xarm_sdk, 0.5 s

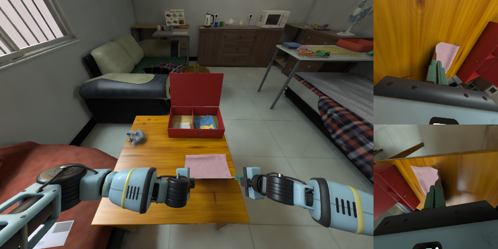R 457 -239 642, 51 25 -82, -85 1 -52, 2. L 454 -1 641, 52 -15 -84, 85 1 52, 2. Base. Head 0 45. Camera 220 0 1232, 71 0 -71, 0 -100 0
right.set_servo_cartesian([456.7, -239.5, 642.1, -147.6, 12.7, -82.7])
right.set_gripper_position(14)
left.set_servo_cartesian([453.6, -1.1, 641.2, 148.2, 7.6, 85.7])
left.set_gripper_position(14)
base.move(0.0, 0.0, 0.0)
head.move(-0.1, 45.1)

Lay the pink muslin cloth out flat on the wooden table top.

right.set_servo_cartesian([425.4, -241.3, 611.3, -144.4, 11.9, -82.1])
right.set_gripper_position(23)
left.set_servo_cartesian([421.4, -0.8, 612.0, 145.0, 7.0, 85.2])
left.set_gripper_position(2)
base.move(-0.1, 0.0, 0.0)
head.move(0.0, 45.1)
